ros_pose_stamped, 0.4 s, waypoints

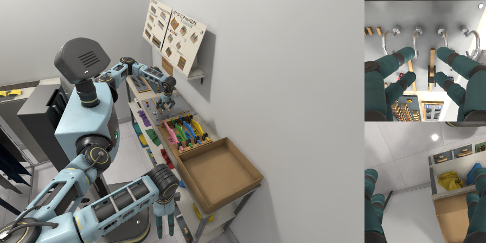R 290 -375 215, 0 0 -100, 0 100 0, 112, tips 19 -66 131, 19 66 131, -19 66 131, -19 -66 131. L 404 364 112, -3 27 -96, -97 -25 -4, 26, tips 19 21 131, 19 -21 131, -19 -20 131, -19 20 130. Base. Camera 260 -618 874, 20 71 -67, 98 -20 7
right_pose: {position: {x: 0.2898, y: -0.3750, z: 0.2148}, orientation: {x: 0.001, y: -1.000, z: -0.001, w: 0.001}}
right_gripper: {position: 0.1117}
right_thumb: {thumb_x: 0.0186, thumb_y: -0.0658, thumb_z: 0.1312}
right_index: {index_x: 0.0186, index_y: 0.0657, index_z: 0.1312}
right_middle: {middle_x: -0.0186, middle_y: 0.0657, middle_z: 0.1312}
right_ring: {ring_x: -0.0186, ring_y: -0.0657, ring_z: 0.1312}
left_pose: {position: {x: 0.4044, y: 0.3641, z: 0.1124}, orientation: {x: -0.785, y: 0.605, z: 0.095, w: 0.096}}
left_gripper: {position: 0.0258}
left_thumb: {thumb_x: 0.0187, thumb_y: 0.0214, thumb_z: 0.1311}
left_index: {index_x: 0.0186, index_y: -0.0206, index_z: 0.1308}
left_middle: {middle_x: -0.0186, middle_y: -0.0204, middle_z: 0.1309}
left_ring: {ring_x: -0.0186, ring_y: 0.0202, ring_z: 0.1305}
base: {forward: 0.0000, left: 0.0000, turn_left: 0.000}

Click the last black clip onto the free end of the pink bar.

right_pose: {position: {x: 0.2898, y: -0.3746, z: 0.2148}, orientation: {x: 0.001, y: -1.000, z: 0.000, w: 0.001}}
left_pose: {position: {x: 0.3525, y: 0.4993, z: 0.1018}, orientation: {x: -0.790, y: 0.599, z: 0.103, w: 0.081}}
left_gripper: {position: 0.0270}
left_thumb: {thumb_x: 0.0187, thumb_y: 0.0214, thumb_z: 0.1305}
left_index: {index_x: 0.0186, index_y: -0.0215, index_z: 0.1310}
left_middle: {middle_x: -0.0186, middle_y: -0.0214, middle_z: 0.1307}
left_ring: {ring_x: -0.0186, ring_y: 0.0211, ring_z: 0.1307}
base: {forward: 0.0000, left: 0.0001, turn_left: 0.000}
